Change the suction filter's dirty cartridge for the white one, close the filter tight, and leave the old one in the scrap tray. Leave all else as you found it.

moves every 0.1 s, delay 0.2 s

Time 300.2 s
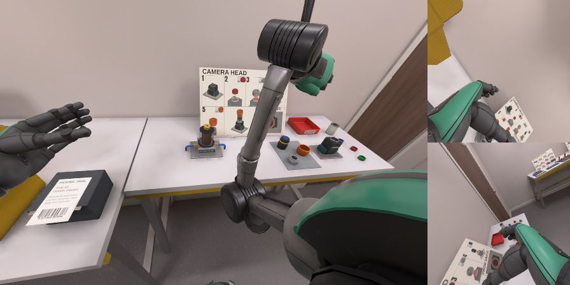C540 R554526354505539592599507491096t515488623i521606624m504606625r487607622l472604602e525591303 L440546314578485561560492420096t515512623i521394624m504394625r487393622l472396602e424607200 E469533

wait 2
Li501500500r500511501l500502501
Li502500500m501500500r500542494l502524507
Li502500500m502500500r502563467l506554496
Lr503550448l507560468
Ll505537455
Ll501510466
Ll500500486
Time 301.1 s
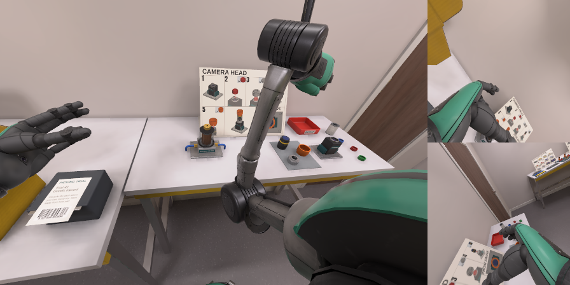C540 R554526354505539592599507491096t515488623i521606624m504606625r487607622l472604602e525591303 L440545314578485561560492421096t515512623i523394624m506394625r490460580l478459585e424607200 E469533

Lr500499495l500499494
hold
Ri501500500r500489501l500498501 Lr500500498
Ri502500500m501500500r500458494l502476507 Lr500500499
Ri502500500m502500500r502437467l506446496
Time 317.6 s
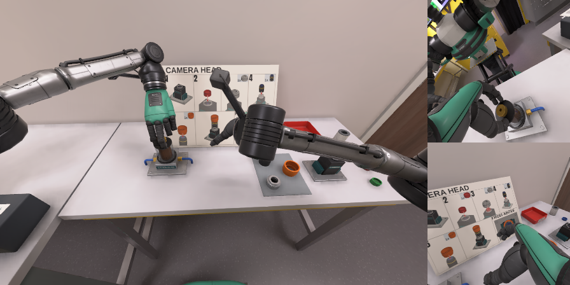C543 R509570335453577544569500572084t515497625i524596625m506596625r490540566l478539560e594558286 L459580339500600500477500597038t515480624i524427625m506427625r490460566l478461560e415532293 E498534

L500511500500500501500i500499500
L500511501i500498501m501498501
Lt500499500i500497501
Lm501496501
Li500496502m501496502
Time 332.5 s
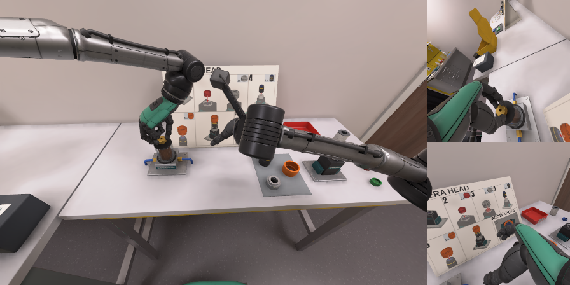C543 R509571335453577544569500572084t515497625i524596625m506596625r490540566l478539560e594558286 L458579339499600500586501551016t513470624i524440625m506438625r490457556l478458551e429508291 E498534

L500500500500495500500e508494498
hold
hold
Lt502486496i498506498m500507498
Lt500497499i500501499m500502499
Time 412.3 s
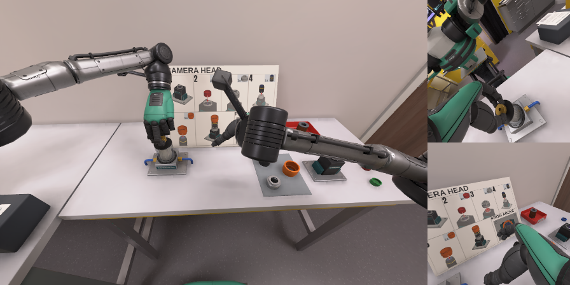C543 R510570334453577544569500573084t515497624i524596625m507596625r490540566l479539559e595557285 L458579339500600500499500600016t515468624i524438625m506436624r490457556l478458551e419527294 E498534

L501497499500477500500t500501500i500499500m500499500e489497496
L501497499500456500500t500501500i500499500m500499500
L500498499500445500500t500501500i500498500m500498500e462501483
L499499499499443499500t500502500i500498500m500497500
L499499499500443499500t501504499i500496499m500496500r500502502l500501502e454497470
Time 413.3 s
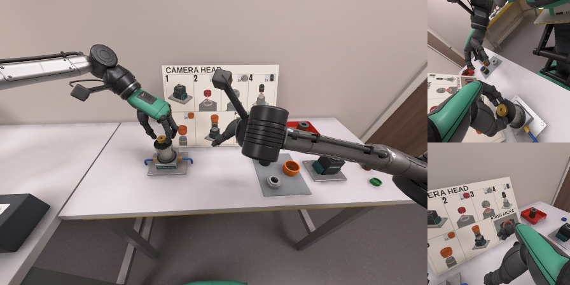C543 R510570334453577544569500573084t515497624i524596625m507596625r490540566l479539559e595557286 L459578339499600499401499488030t515476624i524431625m506431625r490459563l478460556e389523273 E498534

L500499499501453499500r500500502e488483475
L501500499500458499500l501500502
L501499500500461500500r500500502
L500499500500461500500r500501501e501491496
L500500500500460500500e501502503
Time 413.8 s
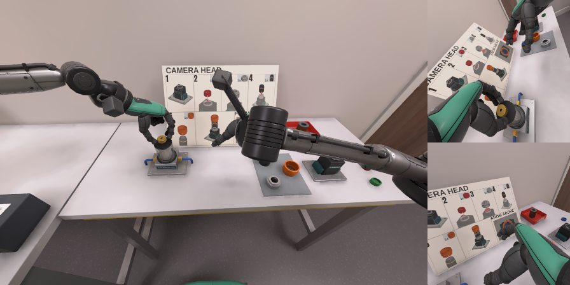C543 R510570334453577544569500573084t515497624i524596625m507596625r490540566l479539559e595557286 L459578339500600499434500425031t515476624i524431625m507430625r490459565l479460559e384515262 E498534

L500501500500458501500e504508512
L500500500500452501500
L500500500500446501500
L501500501500444501500
L501500501500443501500
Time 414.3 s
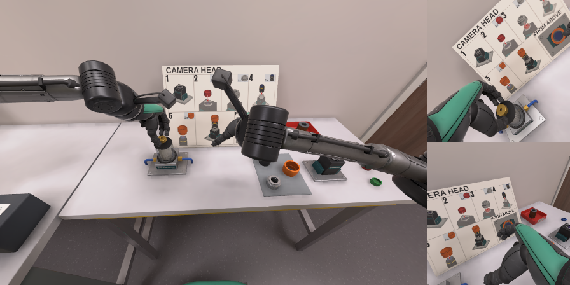C543 R510570334454577544569500573084t515497624i524596625m507596625r490540566l479539559e595557286 L459578338501600500512500401031t515476624i524431625m507430625r490460566l479460559e389514269 E498534

L500500501499442501500e546490535
L500501500499443501500e548489530
L500500499499443501500
L500500499498443501500e542501523
L501500499498443501500e542495516
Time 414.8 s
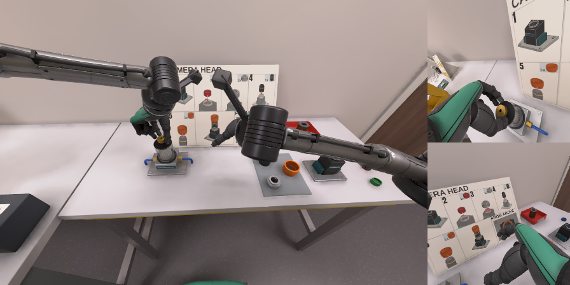C543 R510570334454577544569500572084t515497624i524596625m507596625r490540566l479539559e595557286 L458578339501600501595500470031t515476624i524431625m507430625r490460566l479460559e411509285 E498534

L501500499498444501500e540494512
L501500499499454500500e530498509
L500499500499464500500e520499505
L499500499499469500500e517498503
L500500499499474500500e521490499
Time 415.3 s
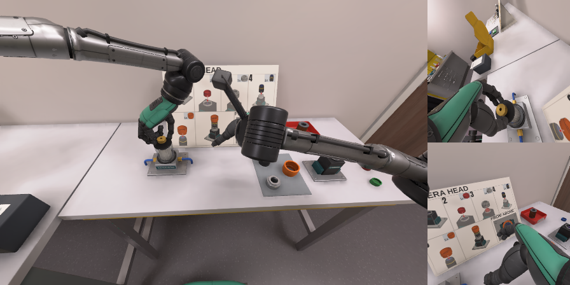C543 R510570334453577544569500573084t515497624i524596625m507596625r490540566l479539559e595557286 L459579339500600500588500547031t515476624i524431625m507430625r490460566l479460559e428508291 E498534

L500499500500486500500e517488497
hold
hold
hold
hold
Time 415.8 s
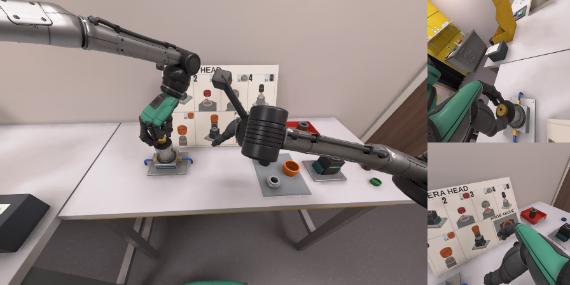C543 R510570334453577544569500573084t515497624i524596625m507596625r490540566l479539559e595557286 L459578339499600500575500566031t515476624i524431625m507430625r490460566l479460559e434504290 E498534

Lt500499500i499502500
Lt500495500i499505500m500504500
Li500505500
L500500500t500496500i500505500m500504500
Lt500496500i500505500m500504500
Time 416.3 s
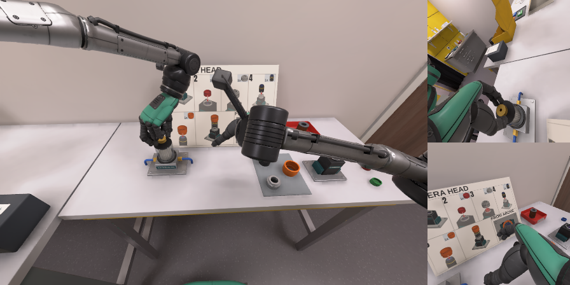C543 R510570334453577544569500573084t515497624i524596625m507596625r490540566l479539559e595557286 L459578339500600500575500566024t515473624i524435626m507433625r490460566l479460559e434504290 E498534

Lt500501500i500506500m500504500
Li500501500m500504501
Lt501494499i499504499m500501500
Lt501485496i499507497m499505497r500499498l500500498
Lt502478493i498511496m499508495r500500497
Lt502479493i498511496m499509496r500500497l501500497
L500499499500516500500i498512496m500510496r500500497
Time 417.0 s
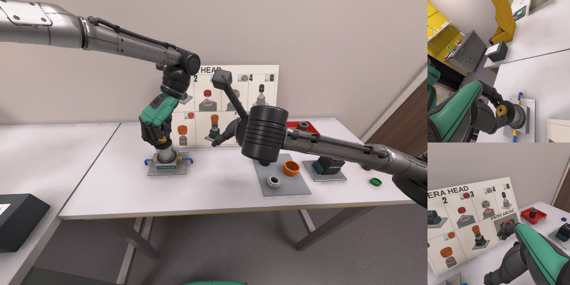C543 R510570334453577544569500573084t515497624i524596625m507596625r490540566l479539559e595557285 L459578339500600500575500566017t515470624i524439625m506437625r490460564l479460557e434505290 E498534

L500499499500539500500r500500497l501499498e488491493
R500499499 L500499499501553500500r500500497l500500498
L500499499501556500500r500500497l500500498
L500499499500557500500
L500499499500557500500t501479493i498511496m499508497r500499497l500499498e460497483
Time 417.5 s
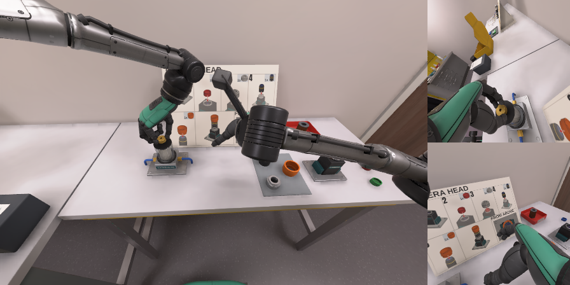C543 R510570334453577544569500573084t515497624i524596625m507596625r490540566l479539559e595557286 L458578339500600500599500515017t516470624i524439625m506437625r490460560l479460554e427499286 E498534

L500499499500557500500
L500499499501557500500e448512479
L500499499501557500500r499499499l500499499
L500499499501557499500e446526472
L500498499500557499500
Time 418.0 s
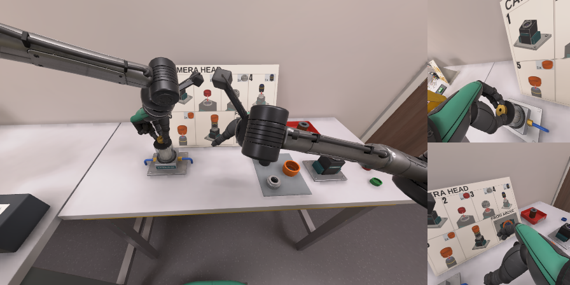C543 R510570334453577544569500573084t515497624i524596625m507596625r490540566l479539559e595557285 L459579339500600500563500422016t515470624i524439625m506437625r490459557l479459552e403502276 E498534

L499498500501556499500t501480493m500509496r500498499
L499498500501552499500
L499498500501547499500
L499498501501543499500
L499498501501542499500e491524498
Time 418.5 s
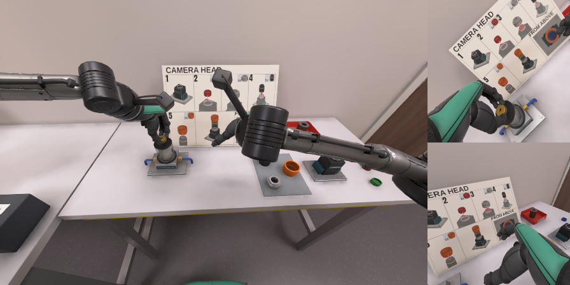C543 R510570334453577544569500573084t515497624i524596625m507596625r490540566l479539559e595557285 L459579338499600499468499405016t515469624i524439625m506437625r490457556l478458551e384516263 E498534

L499498501501542499500e494530505
L499498501500543499500e501533512
L499498502500548499500
L499499502500553499500
L500499501500555499500
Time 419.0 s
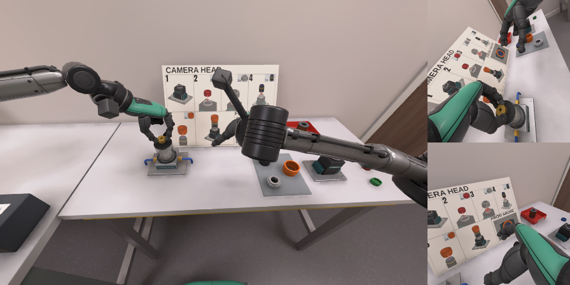C543 R510570334453577544569500573084t515497624i524596625m507596625r490540566l479539559e595557286 L459579338499600500410499456016t515469624i525439625m506437625r490457556l478458551e383529267 E498534

L500499501499556500500
L500499501499557500500t499480493i497512496
L500499501499557500500e545499537
L501499501499557500500e547493531
L501499501500557500500
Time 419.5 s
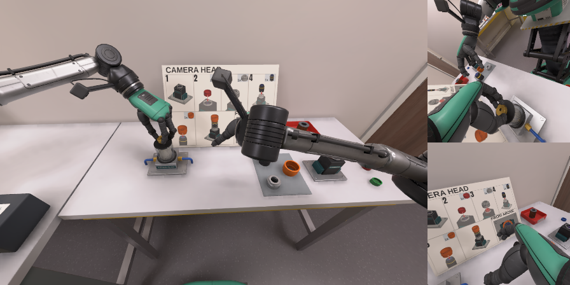C543 R510570334454577544569500572084t515497624i524596625m507596625r490540566l479539559e595557286 L458579338500600500422500562016t515469624i524439625m506437625r490457556l478458551e400533285 E498534

L501500500500555500500e542493521
L502500500500549501500e536480513
L501499500499531501500
L501499500499512501500e511491502
hold
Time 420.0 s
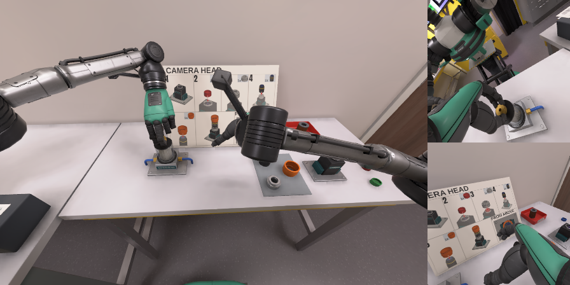C543 R510570334454577544569500573084t515497624i524596625m507596625r490540566l479539559e595557286 L458579339500600500494500600016t515469624i524439625m506437625r490457556l478458551e419527294 E498534

hold
Lt500485496i498509497m500507498
Lt500495499i499503499m500502499
Lt500501500i500499500m500499500
L501499499i500499500m500499500
Lt500501500i500498500m500498500
Lt500502500i500498500m500498500
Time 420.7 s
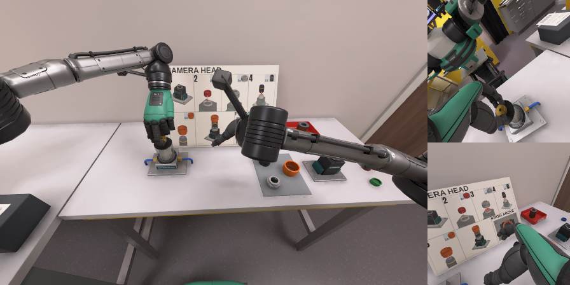C543 R510570334453577544569500573084t515497624i524596625m507596625r490540566l479539559e595557286 L459579339500600500499500600020t515471624i524437626m506435625r490457556l478458551e420526294 E498534

Lt500505500i500493500m500495500r500501501l500501501
Lt500505500m500497500r500501502l500500503
Lt500503500m500498500r500502506l500502505
Li500499500r500501504l500501503
L500500500500496500500r500501507
L500500500500477500500r500501505l501501503
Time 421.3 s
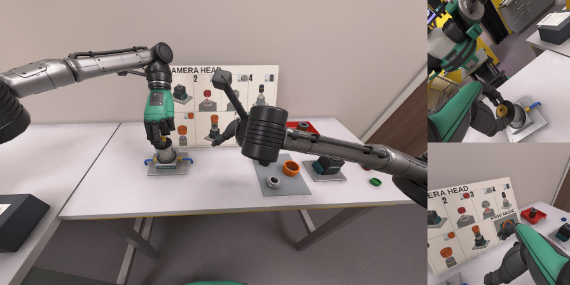C543 R510570334453577544569500573084t515497624i524596625m507596625r490540566l479539559e595557286 L459579339500600500499500600031t515477624i524430626m506431625r490459561l478460556e420526294 E498534

L500499500500456500500r500501503e472501488
L499499500500445500500r500500501l501501503
L498498500500443500500e457498477
L499499499500443499500l500500501
L500498499500443499500e455496465
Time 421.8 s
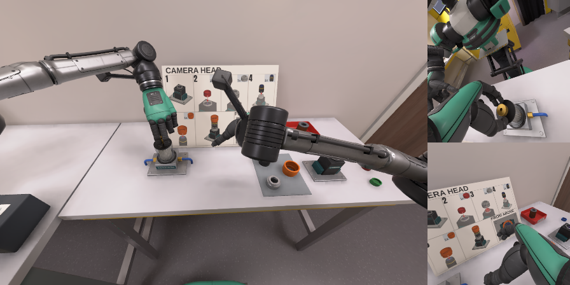C543 R510570334453577544569500573084t515497624i524596625m507596625r490540566l479539559e595557285 L459579339499600500440500580031t515477624i524430626m506431625r490460566l479461559e406526288 E498534

L500498500500442499500
L500498500501443499500e464490461
L500499499501446499500
L500499499501449499500e480485468
L501500499501453499500
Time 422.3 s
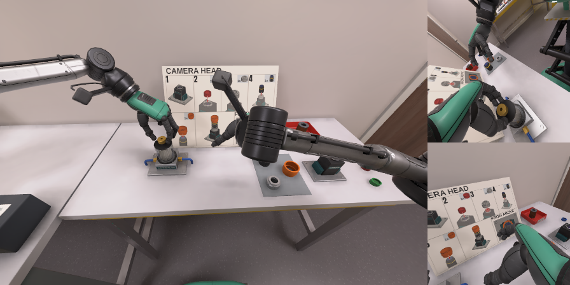C543 R510571335453577544569500573084t515497624i524596625m507596625r490540566l479539559e596557285 L458579339499600499401499489031t515477624i524430626m506431625r490460566l479461559e386523270 E498534

L501499500501458499500
L501498500500460499500
L501499499500460499500e501491496
L501500499500460500500e502502504
L500500500500459501500e503509511
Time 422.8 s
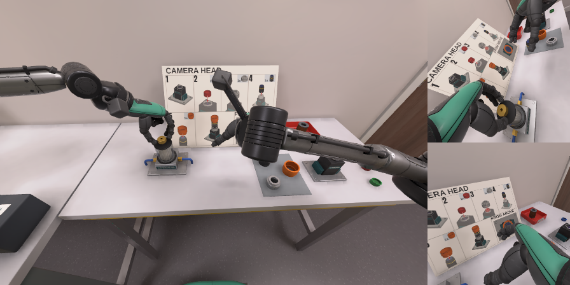C543 R510570334453577544569500573084t515497624i524596625m507596625r490540566l479539559e595557286 L458579339500600499440500420031t515477624i524430626m506431625r490460566l479461559e383515262 E498534

L500500500500453501500
L501500500500446501500
L501500501500443501500
L501500501500443501500
L500500500499443501500e546488534
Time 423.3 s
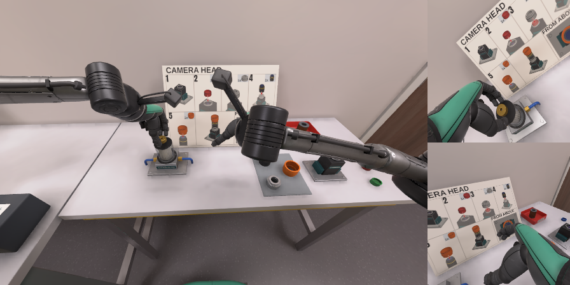C543 R510570334453577544569500573084t515497624i524596625m507596625r490540566l479539559e595557286 L459579339501600500522500402031t515477624i524430626m506431625r490460566l479461559e393514273 E498534

L500500499499443501500e548489530
L500500499499443501500
L501501499498443501500e543498522
L501500499498443501500e544492516
L501499499499444501500e539494512
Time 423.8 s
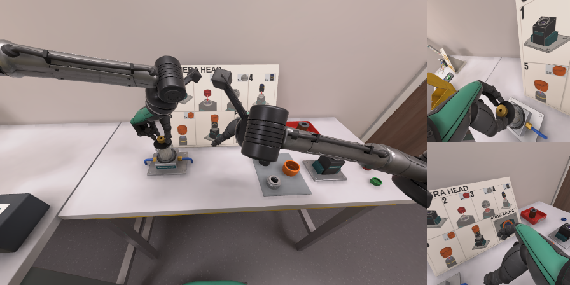C543 R510570334454577544569500573084t515497624i524596625m507596625r490540566l479539559e595557286 L458579339501600501598499480031t515477624i524430626m506431625r490460566l479461559e415510287 E498534

L501500499499454500500e529496507
L500500500499464500500
L499500500499469500500e518497503
L500500499499474500500e524486498
L501498500500486500500
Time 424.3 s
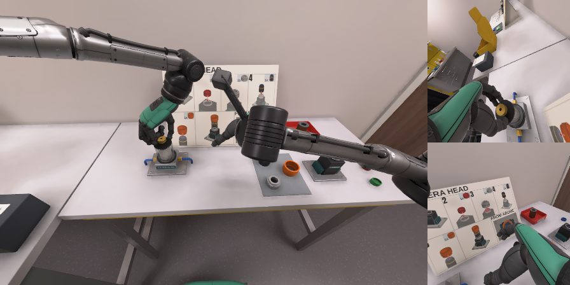C543 R510570334453577544569500573084t515497624i524596625m507596625r490540566l479539559e595557285 L458579339499600500582501557031t515477624i524430626m506431625r490460566l479461559e430508291 E498534

hold
hold
hold
L499500500
Lt500498500i500503500m500501500
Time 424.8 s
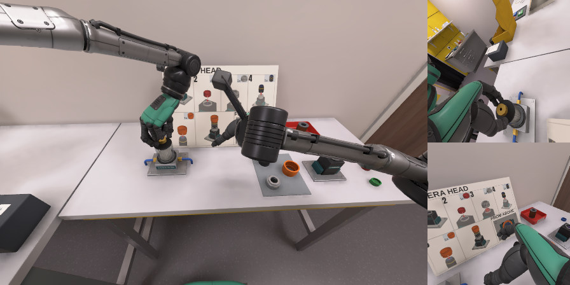C543 R510570334453577544569500573084t515497624i524596625m507596625r490540566l479539559e595557286 L459579339499600500575501566031t515477624i524430626m506431625r490460566l479461559e434505291 E498534

Lt500495500i500506500m500505500
Li500506500
Lt500495500i500506500m500505500
Lt500496500i500506500m500505500
Lt500501500i500502500m500505500
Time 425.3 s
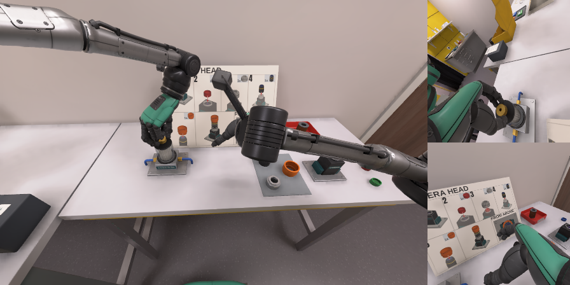C543 R510570334453577544569500573084t515497624i524596625m507596625r490540566l479539559e595557286 L459579339500600500575501566021t515472624i524436626m506436625r490460566l479461559e434505291 E498534

Lt501494498i499504498m500502498
Lt502485496i498508497m500505497r500500497l500499498
L501500500500501500500t502477493i498511496m500508496l501500497
L500499499500518500500r500500497l501499497e499491495
L500499499500541500500i498512496m500510496r500500497l501499498e488488491
L500499499501554500500r500500497l501500498
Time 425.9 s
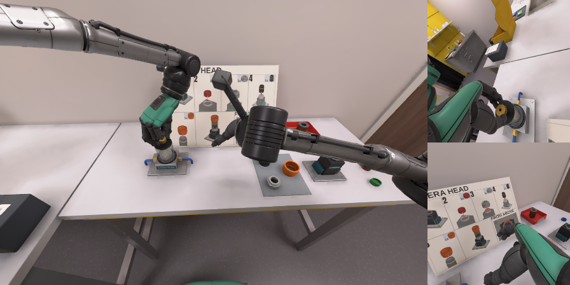C543 R510570334453577544569500573084t515497624i524596625m507596625r490540566l479539559e595557285 L459579339500600500577501564017t515470624i524438625m506437625r490460563l479461557e433504290 E498534

L500499499501556499500r500500497l500500498
L500499499500557500500
L500499499500557500500r500499497l500500498e460496482
L500499499501557500500e451506481
L500499499501557500500l500499498e445514478
